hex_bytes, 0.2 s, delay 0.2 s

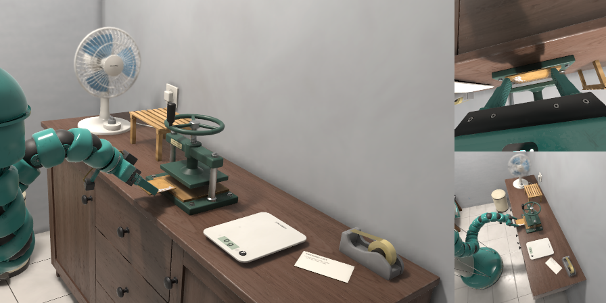R -181 575 1249, 60 64 47, -61 0 79, 81. Camera 1375, 3 35 94, 100 -8 0

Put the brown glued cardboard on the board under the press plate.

7717F48B681A7E680D578
